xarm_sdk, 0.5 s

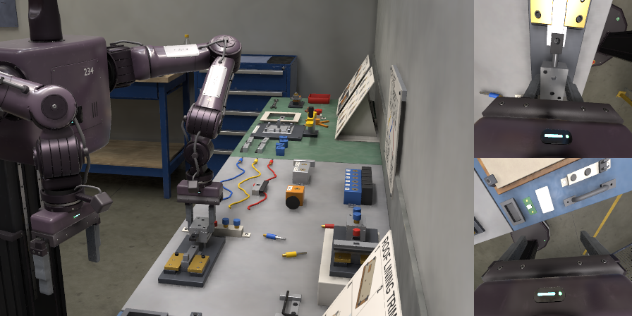R 384 -342 211, 0 0 -100, 0 -100 0, 110. L 348 178 66, 0 0 -100, -97 -24 0, 46. Base. Camera 1018 -998 694, -41 86 -31, 90 43 -1
right.set_servo_cartesian([384.1, -342.2, 210.8, -179.9, 0.1, 0.0])
right.set_gripper_position(850)
left.set_servo_cartesian([347.5, 178.4, 66.0, -179.8, -0.2, -76.3])
left.set_gripper_position(355)
base.move(0.0, 0.0, 0.0)

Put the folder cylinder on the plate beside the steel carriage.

right.set_servo_cartesian([384.2, -342.3, 210.7, -180.0, 0.1, 0.0])
left.set_servo_cartesian([347.5, 178.8, 52.7, -179.8, -0.2, -76.3])
left.set_gripper_position(277)
base.move(0.0, 0.1, 0.0)
